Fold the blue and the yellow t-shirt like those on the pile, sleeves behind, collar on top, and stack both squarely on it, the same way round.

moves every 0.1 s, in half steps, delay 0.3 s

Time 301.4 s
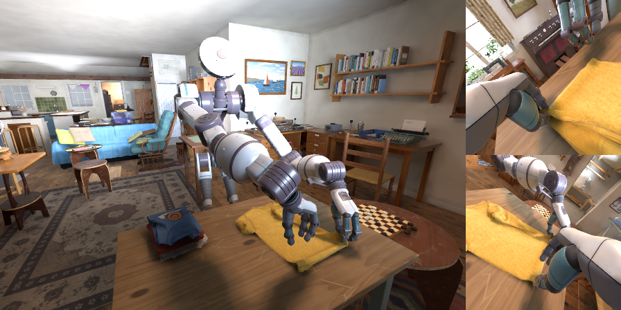C515 R548605388500600501585500553035t521530653i530586654m506586655e473531463 L599624413502598482488518598000t522451651i529430653m506431653e588598559

L499500498501502502500m500508497
L498496494506510501500t505471487i501521491
L497494490509518499500t505470486
L496490488512522499500i502522491m500508496
L495492489513524501500
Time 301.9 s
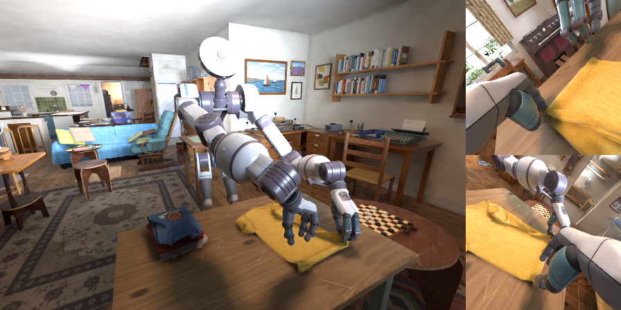C515 R548605388500600501585500553035t521530653i530586654m506586655e473531463 L599624413502599484489516598000t521450651i527430654m506433652e589597558

L496490488511524502500
L496492488510524500500t503470486m501507497
L495492489512524499500
L495492489512522499500
L495496489513522498500m501508497
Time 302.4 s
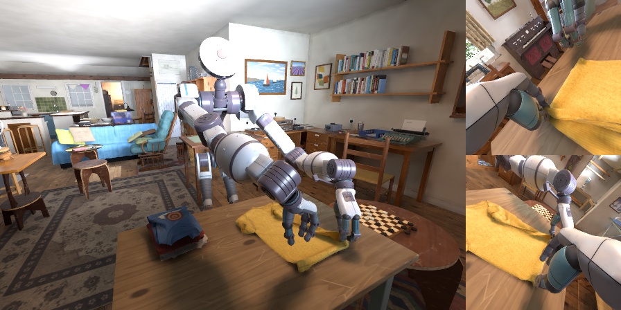C515 R548605388500600501585500553035t521530653i530586654m506586655e473531463 L598622410500600494510506599000t523449651i534431654m505435652e593589549

L492500489515522494500
L490500490515520494500
L490502490515520494500
L492502489514520492500t503470486
L492502489514520492500
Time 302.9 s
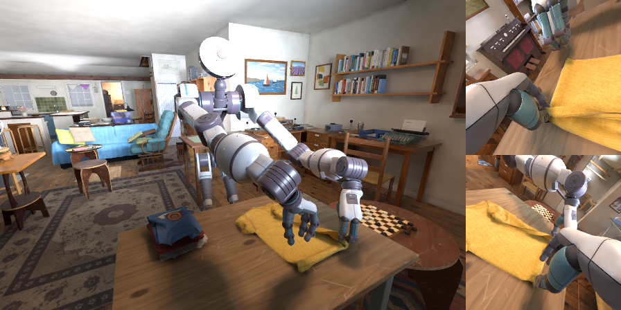C515 R548605388500600501585500553035t521530653i530586654m506586655e473531463 L597621408503600504529495596000t523449651i534431654m506435653e593582540

L490502490514520492500
L492502489515520494500i495522490
L490502490515522494500m500508496
L490502490514522492500
L490502490514520492500
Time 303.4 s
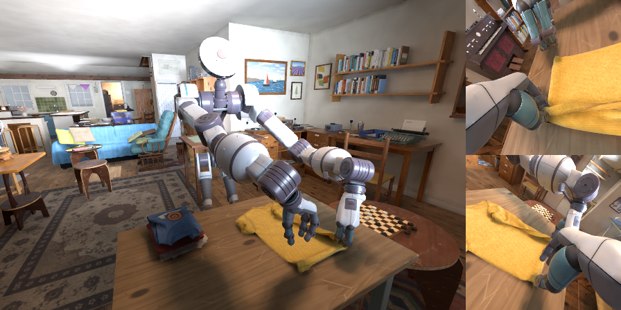C515 R548605388500600501585500553035t521530653i530586654m506586655e473531463 L594622405512598517547479586000t523449651i534431654m507435653e590571526

L490502490513518493500
L495500494508512497500
hold
hold
hold
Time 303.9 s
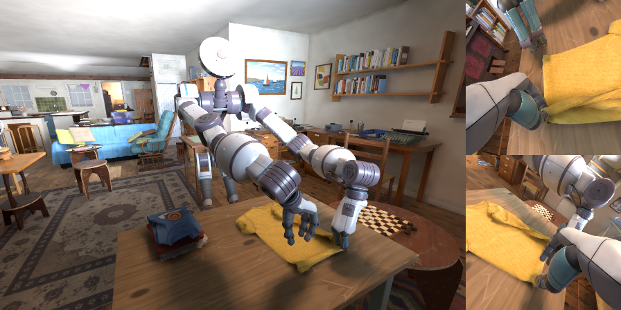C515 R548605388500600501585500553035t521530653i530586654m506586655e473531463 L592622403522594526560466573000t521449651i530430654m506435652e584563516

hold
L497500500498502501500
L496500498497504502500t503478491i500517493m501504498
L499500498495504504500t501495498i500506498m500497500
L499500498495504504500t500505501i500499500m500494502
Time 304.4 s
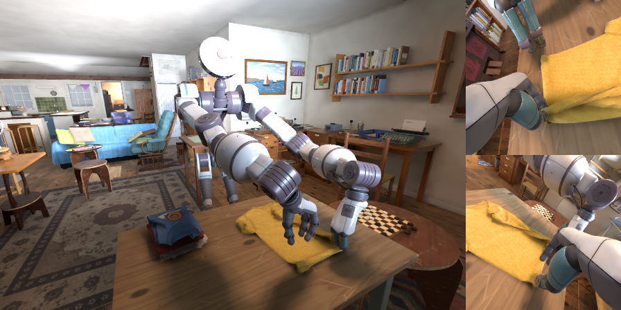C515 R548605388500600501585500553035t521530653i530586654m506586655e473531463 L592622403522594526561466572000t521449651i530430654m506435652e584563516

L499500498495504504500t499510502i499495501m500490502
L497500500496506505500t500508502i499497501m500494502
L495500496495504506500t500509501i500495500m500494500
L493500493493504507500t500502500i500499500m500499500
L490500493491504509500t500503500i500496500m500497500
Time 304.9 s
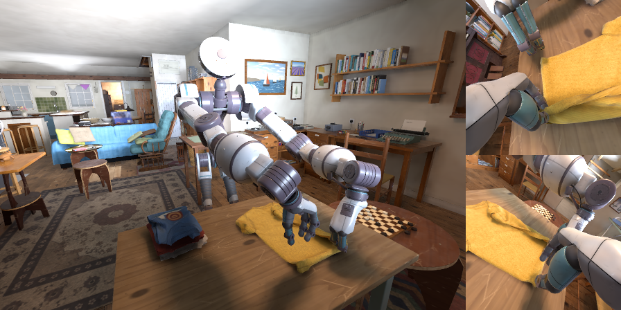C515 R548605388500600501585500553035t521530653i530586654m506586655e473531463 L591622402520596521564471571008t521455653i530427655m506427654e585564517

L490500493491504509500t501500500i500499500m500499500
L490500493491502509500t500504500i500496500m500496500
L490500493491502509500t500501500i500499500m500499500
L490502493491504509500t500504500i500496500m500496500
L490498493491504509500t500501500i500499500m500499500
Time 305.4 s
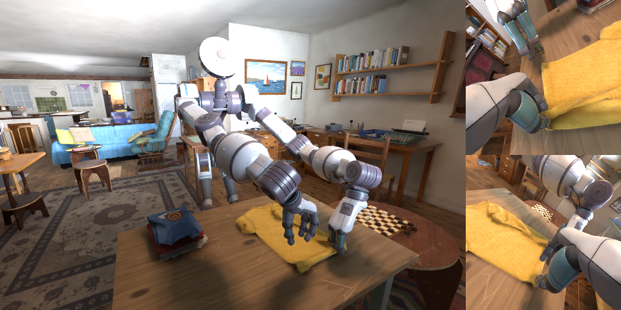C515 R548605388500600501585500553035t521530653i530586654m506586655e473531463 L589622401514598515569479570017t521460653i530423655m506423655e584566518

L488486494491502509500t500504500i500496500m500496500
L488474497490500510500t500501500i500499500m500499500
L489466498490500510500t500504500i500496500m500496500
L488466504491500509500t500501500i500499500m500499500
R491500501500504500500 L484470526495500506500t500504500i500496500m500496500
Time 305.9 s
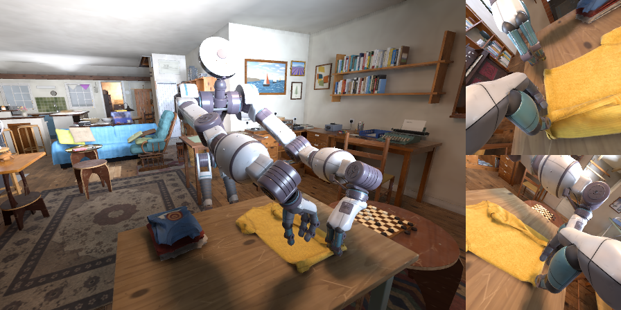C515 R548605388500600501585500553035t521530653i530586654m506586655e473531463 L586621398507600507572490569023t521464653i530420655m506420654e584568520

R482502503500510500500 L481472549t500505500i500496500m500496500
R471504504499512498500 L478472565501498502500t500502500i500498500m500498500
R472498506500512497500e406524479 L474466576t500503500i500497500m500497500
R470498507502514499500 L475464585501498502500i500499500m500499500
R470500507502514499500 L475464588501498502500i500498500m500498500e534530571
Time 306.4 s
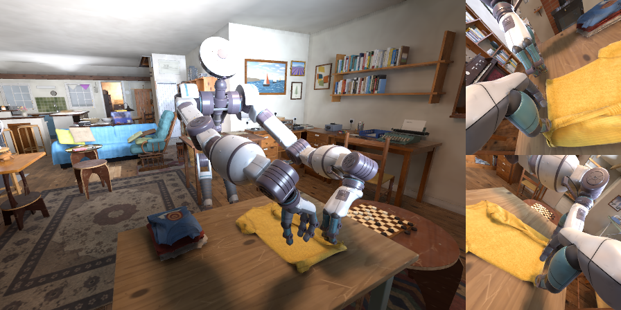C515 R546605388499600500587500549035t521530653i530586654m506586655e457537459 L581612404501600500572500570035t521470653i530415655m506414654e590577531

R470502507502514499500 L473464586501498502500
R469502505502514499500 L473464586
R474500504499512498500 L476468572503498500500t501501500
R484500502 L488482541
hold
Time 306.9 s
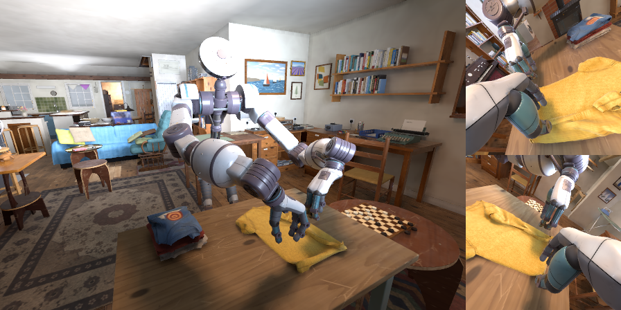C515 R538605390500600501593500538035t521530653i530586654m506586655e437542455 L574602427501600499570500571038t521471653i530412655m506412655e598585550

hold
hold
hold
hold
R498498501
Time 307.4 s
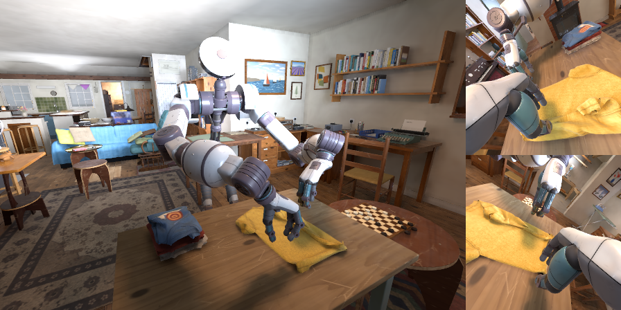C515 R535605390500600500594500534035t521530653i530586654m506586655e433543455 L572599434501600500569500572039t522472653i530412655m506412655e599586554

hold
R500500500
hold
hold
hold
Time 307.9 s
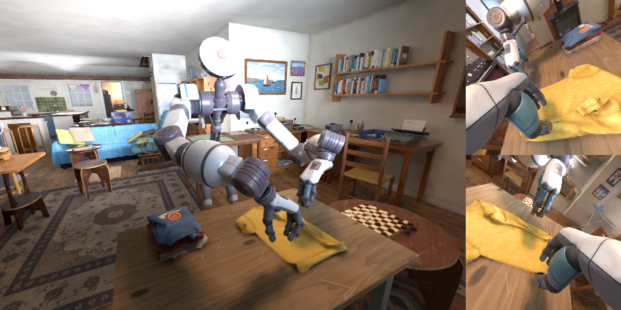C515 R535605390500600500594500534035t521530653i530586654m506586655e433543455 L572599434501600500569499572039t522472653i530412655m506412655e599586553

R500496500 L500498500
Re496504495 L500496500e502508496
Re491510491 Le505516494
Re487520489 Le507522490
R500494497e486520488 Le509524486
Re488524487 Le508528484
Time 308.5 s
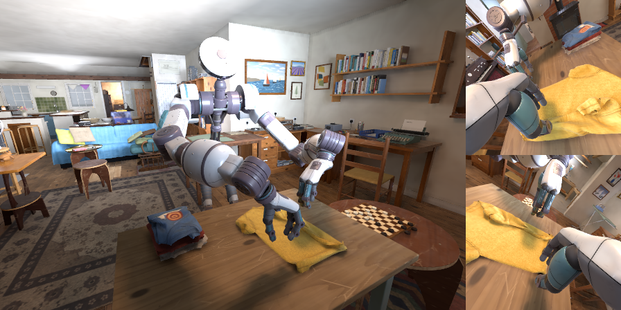C515 R535604390500600500594500534035t521530653i530586654m506586655e432544454 L572598434501600500569499572039t522472653i530412655m506412655e600588553

Re488526487 Le508530484
Re488526487 Le510530483
R500498500e489526488 Le510530483
R500500500e492526489 L499500498e507528483
Re493522490 Le505526484
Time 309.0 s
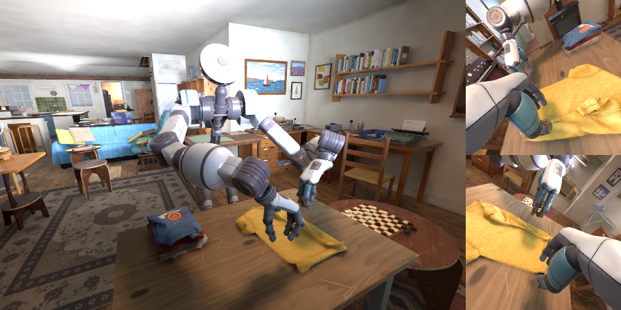C515 R535604390500600500594500534035t521530653i530586654m506586655e428550451 L572598434501600500569499572039t522472653i530412655m506412655e602595549

R500500500e494520492 L500500500e505522486
R500502500e497516492 Le505518489
Re499514496 L500502500e504514492
Le501510494
hold
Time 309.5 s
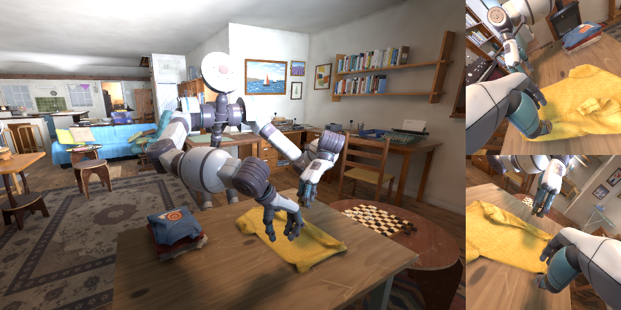C515 R535604390500600500594500534035t521530653i530586654m506586655e426556449 L572599434501600500569500572039t522472653i530412655m506412655e604601545

hold
hold
hold
hold
R504508492505502489500 L471504504
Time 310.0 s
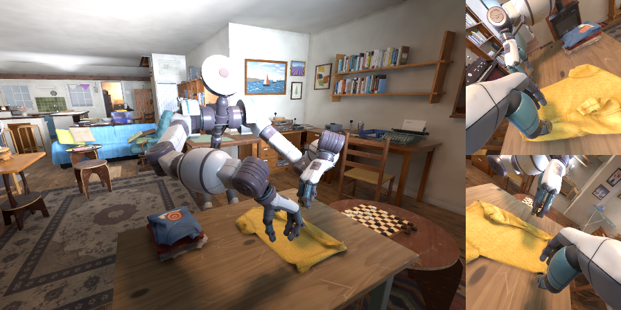C515 R535604390500600500594500534035t521530653i530586654m506586655e426557448 L572599434501600500569499572039t522472653i530412655m506412655e604603544

R508512484508504480500 L439508507i500499500m500499500
R509516479508506474500 L424512508
R510514480507506473500 L424512508
R511516482507504473500 L425512510
R511516482507504475500 L427512511t500501500
R511516482507506475500 L428510510
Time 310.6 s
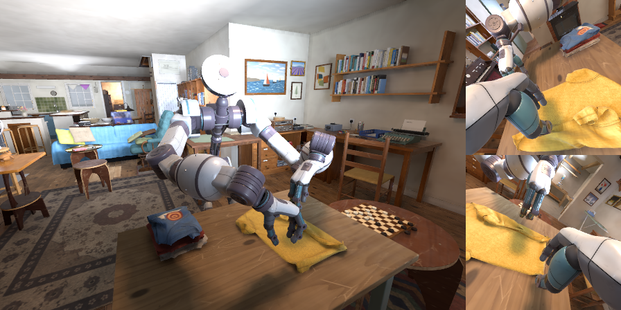C515 R537607387515599505594484531035t521530653i530586654m506586655e426564450 L560600435501600500569499572040t522472653i530412655m506411655e599606543

R511516482507506473500 L427510508500500503500
R511516482507506473500 L427510508
R513516481508504474500 L425512510t500501500i500499500m500499500
R513516481507504475500 L427512508
R513516483505506476500 L429512507
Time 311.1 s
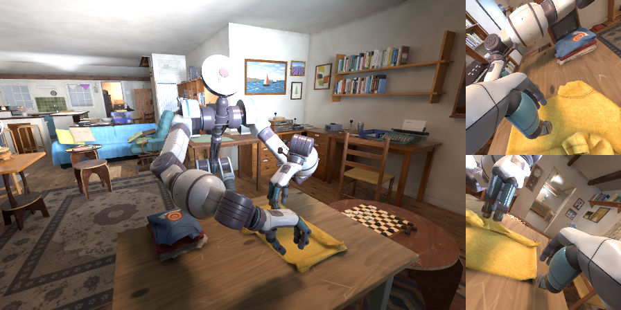C515 R541610382539591511588460525035t521530653i530586654m506586655e430573453 L540603438500600500569500572041t522473653i530411655m506411655e592611541

R509520489504504485500 L440520502500502500500
R506522495 L451530494500504500500e467520492
R507520500e510498500 L456538487
R500500497e497500500 L503502498500500500500
Re494500499
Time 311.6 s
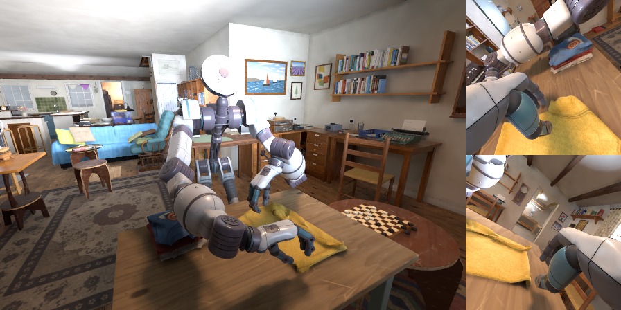C515 R545614378556582514580443519035t521530653i530586654m506586655e438577456 L522607439501600500570499572042t521473653i530410655m506410655e585615538

L502502499
R503504500
hold
hold
Le517488500
